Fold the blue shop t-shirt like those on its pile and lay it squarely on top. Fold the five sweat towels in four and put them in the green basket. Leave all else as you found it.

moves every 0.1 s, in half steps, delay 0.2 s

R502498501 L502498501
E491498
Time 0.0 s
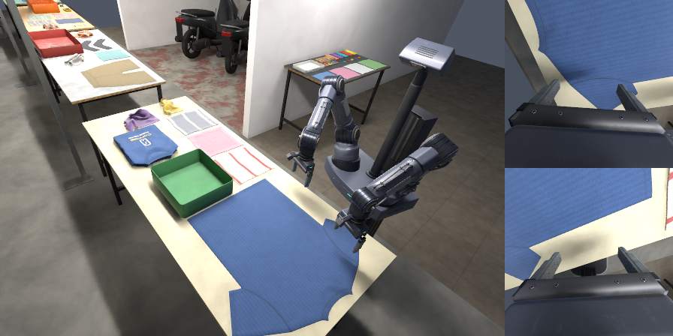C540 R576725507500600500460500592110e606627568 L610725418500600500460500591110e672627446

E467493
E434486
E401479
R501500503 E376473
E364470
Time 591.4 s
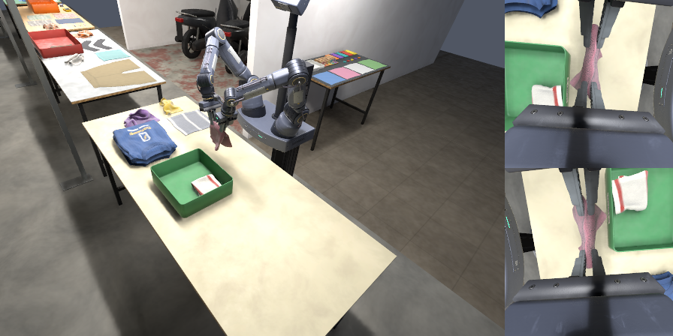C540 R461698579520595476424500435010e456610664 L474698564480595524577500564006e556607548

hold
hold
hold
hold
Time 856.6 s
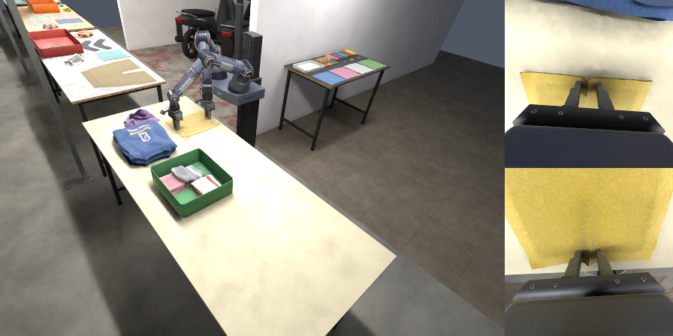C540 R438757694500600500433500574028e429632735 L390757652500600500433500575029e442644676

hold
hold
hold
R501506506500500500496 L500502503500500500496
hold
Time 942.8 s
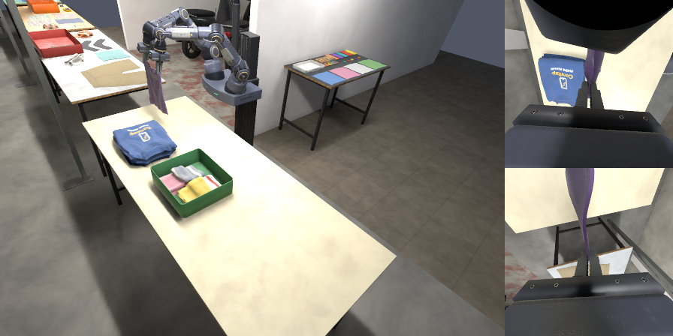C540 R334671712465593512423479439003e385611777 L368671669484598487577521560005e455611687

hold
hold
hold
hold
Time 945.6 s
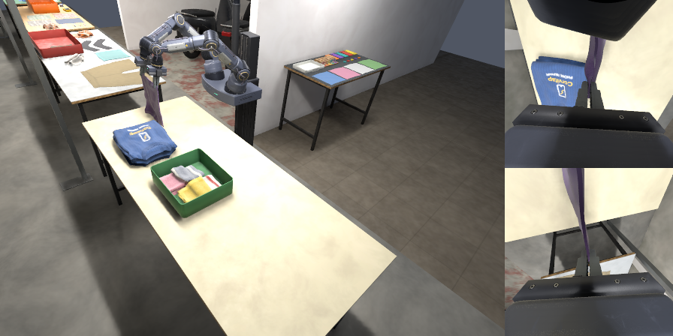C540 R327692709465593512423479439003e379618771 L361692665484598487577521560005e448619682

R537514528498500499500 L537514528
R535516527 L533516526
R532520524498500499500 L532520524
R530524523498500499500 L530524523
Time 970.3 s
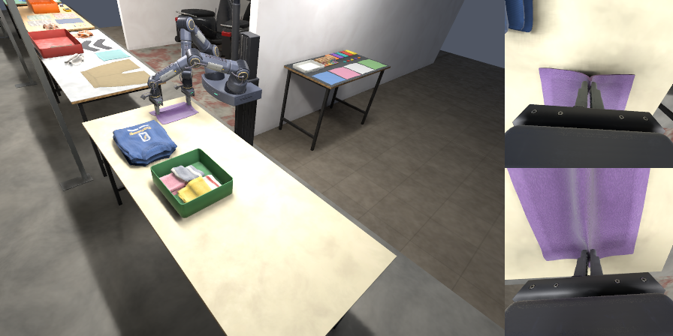C540 R397749728497600502433496574004e399616754 L351748685497600503433496574005e420649693

R504450505511502509500 L500450510511502509500
R504450505511502509500 L500450513511504509500
R504450508513504510500e520478520 L499448514513504510500
R503450510513504513500 L498450516513504510500
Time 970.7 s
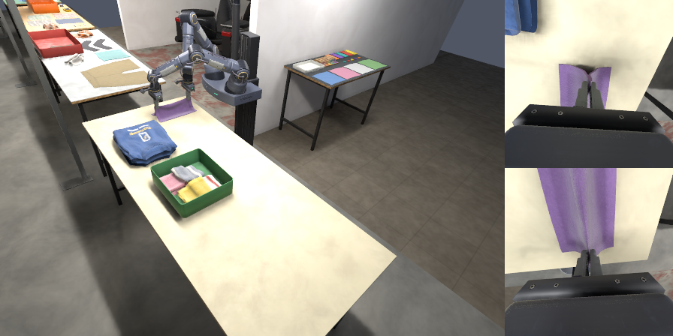C540 R398738729493599508434490574004e403610760 L351738686493599508434489574005e424643691

R503452510515504514500 L495454519515504514500
R502466514519506515500 L495468524519504517500
R499480517524506518500 L491480526524506518500
R497492513519504517500 L491490521521504516500
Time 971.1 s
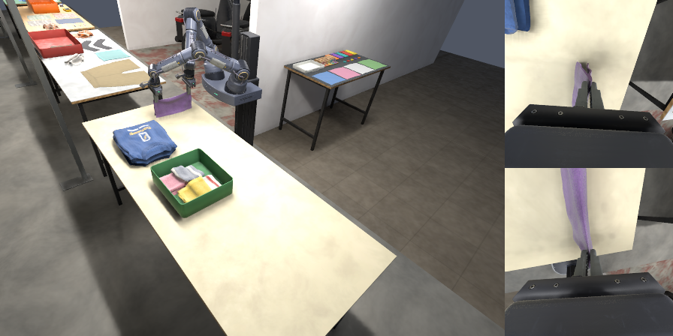C540 R398729730486598515437479575004e409605764 L350728689487598516437479575005e429637688

R497496510513502513500 L495494516514502511500
R498498509508502506500 L497496510507502508500
hold
R500500503502500501500
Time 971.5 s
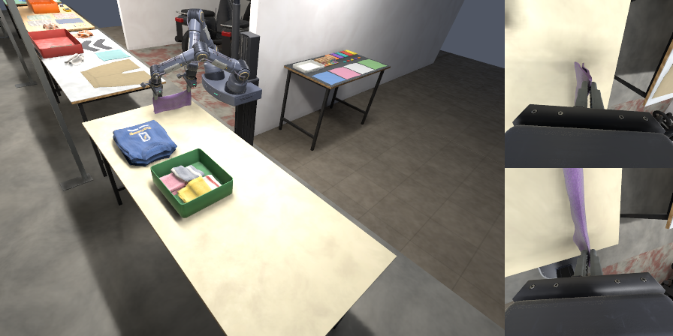C540 R397725733476592530443461572004e415606760 L348725694476592531443461572005e433636682

R502500501
hold
hold
hold
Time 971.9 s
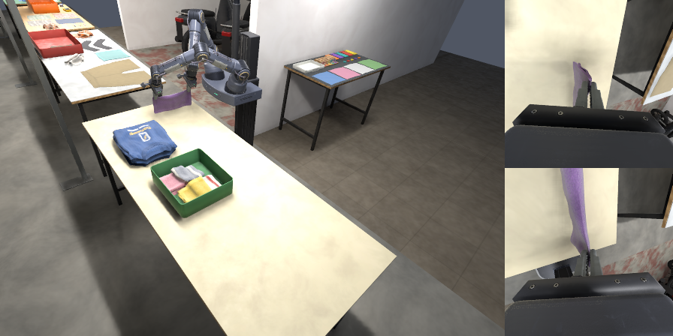C540 R397725733475591532444459572004e415607759 L348725694475591532444459572005e433637681

hold
hold
hold
hold
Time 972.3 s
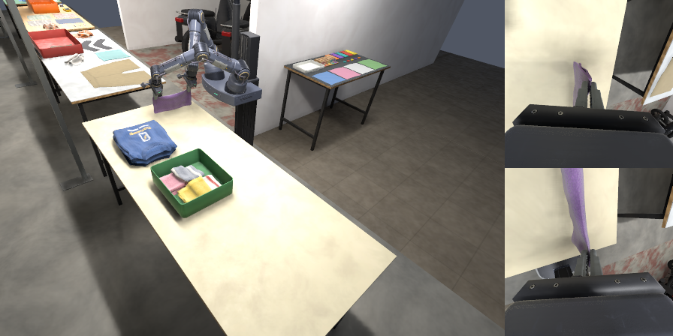C540 R397725733475591532444459572004e415607759 L348725694475591532444459572005e433637681

R502506501502500501500 L502506501502500501500
R503514500503500502500 L503514500503500502500
R506522495505500504500 L506522495505500504500
R511526489506500505500 L511524489506500505500
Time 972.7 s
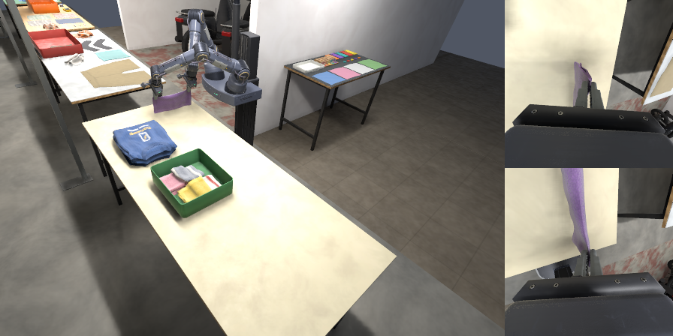C540 R397725733475591532444459572004e415607758 L348725694475591532444459572005e433637681

R517522481505500504500 L516522482506500505500
R521518476505500504500 L521516476506500505500
R521516476505500504500 L521514476506500505500
R520518477506500505500 L521516476505500504500e520518465
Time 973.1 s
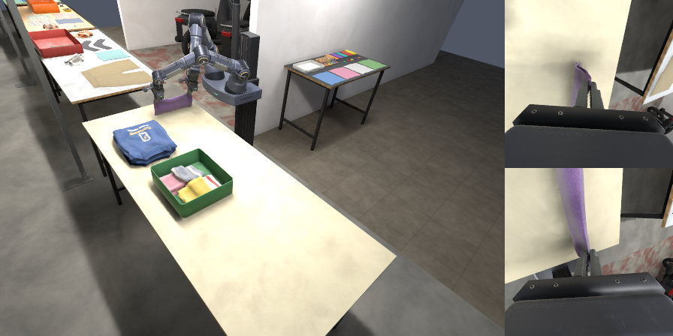C540 R399731731472589536445455570004e418612751 L350730691472589536445455570005e435640676

R520520477505500506500 L521522479505500504500
R519522479505500506500 L519524479506500505500
R517524481505500504500 L517524481506500505500
R517526481505500504500 L517524481505500504500
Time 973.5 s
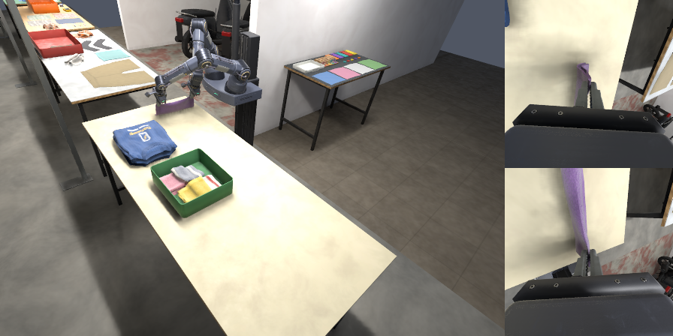C540 R403734726470587539446451568004e422617744 L353733687470587539446451569005e439643670

R519526482505500504500 L517526481505500504500
R519526482505500504500 L516526482505500504500
R516526482505500504500 L516526482505498504500
R513526483505500504500 L516526482505500504500
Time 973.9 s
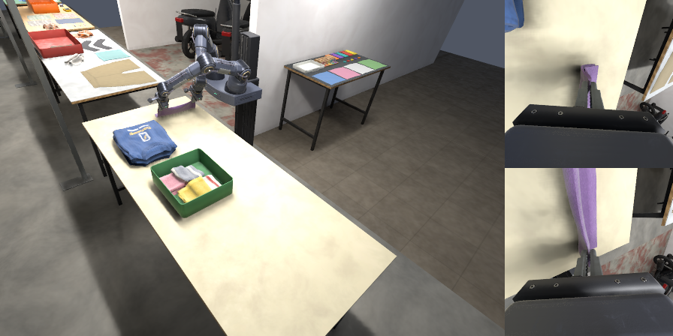C540 R407740720467584542448446566004e426624737 L358740682467584542448446566005e442647664

R515528481505500504500 L517526481506500505500
R516526482505500504500 L516524482506500505500
R517526481504498505500 L516526482505500504500
R516524482504498505500 L516524482505500504500
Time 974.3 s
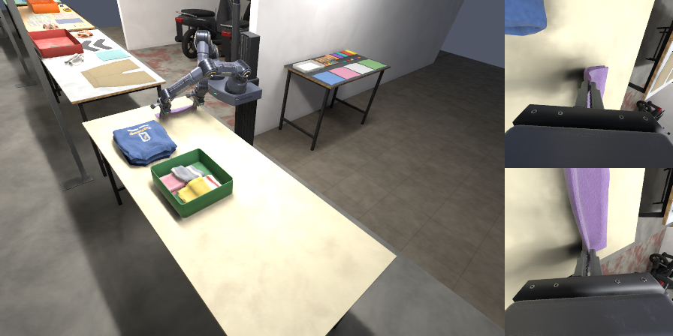C540 R411746716465582546450442564004e430632732 L361746677465582546450442564005e446653659

R516520482505500504500 L516520482
R515518484 L515518484502500504500
R510512490 L511510489
R506508495 L508506493500500500500
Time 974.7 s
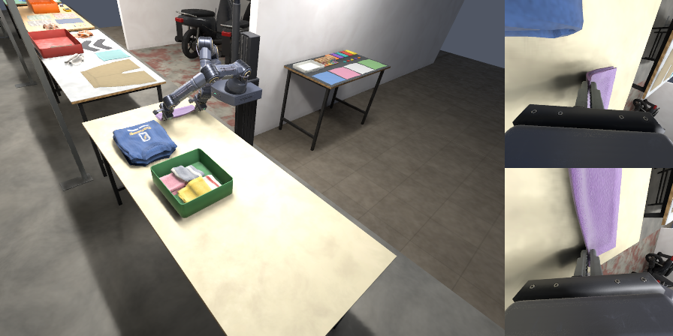C540 R414751712462579548451439562004e433640728 L365751673463579548451439562005e449658655

hold
hold
hold
hold
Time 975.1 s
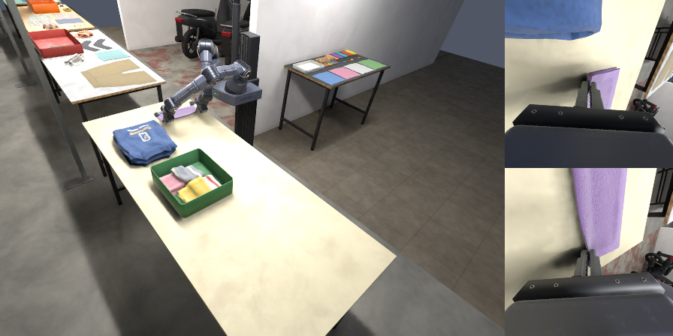C540 R416754710462579548451438562004e434643726 L366753671462579549451438562005e450660654

hold
hold
R498498503 L499498504
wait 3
R499496504500500500510 L499496504500500500510
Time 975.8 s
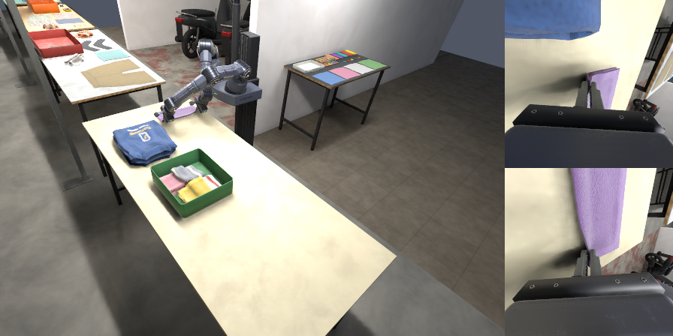C540 R415753710462579548451438562004e434643726 L366753671462579549451438562005e450660654

R498494506500500500516 L498494506500500500516
R497494508 L497492508
R497494508500500500519 L497494508500500500510
R497496508 L497494508
R498496506
